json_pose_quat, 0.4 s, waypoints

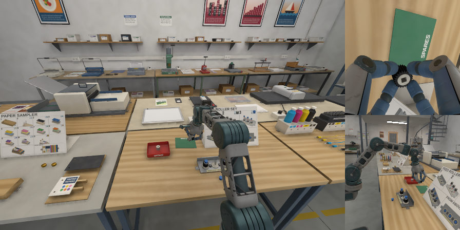R 699 -198 111, 34 -3 -94, 60 -76 24, 27, tips 0 -23 157, 23 0 156, 0 23 157, -23 0 157. Base. Camera 28 138 702, 84 -24 -49, -27 -96 0
{"arm": {"position": [0.699, -0.198, 0.111], "rotation": [0.072, 0.925, 0.339, 0.157], "gripper": 0.027, "thumb": [0.000, -0.023, 0.157], "index": [0.023, 0.000, 0.156], "middle": [0.000, 0.023, 0.157], "ring": [-0.023, 0.000, 0.157]}, "base": [0.000, 0.000, 0.000]}

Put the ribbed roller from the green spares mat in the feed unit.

{"arm": {"position": [0.556, -0.255, 0.115], "rotation": [0.076, 0.954, 0.257, 0.136], "gripper": 0.013, "thumb": [0.000, -0.015, 0.153], "index": [0.011, 0.000, 0.151], "middle": [0.000, 0.011, 0.151], "ring": [-0.010, 0.000, 0.151]}}
